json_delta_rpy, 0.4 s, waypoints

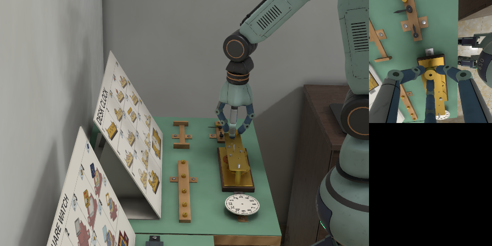R 282 -117 881, 0 0 -100, -77 64 0, 28, tips 0 -22 146, 19 11 147, -19 11 147. Base. Camera 469 1387 1687, -3 -89 -46, -100 1 4

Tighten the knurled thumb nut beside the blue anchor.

{"arm": {"grip": 0.03, "thumb": {"thumb_x": 0.0, "thumb_y": 17.7, "thumb_z": -7.0}, "index": {"index_x": -21.6, "index_y": -12.3, "index_z": -11.1}, "middle": {"middle_x": 22.2, "middle_y": -12.4, "middle_z": -11.5}}}
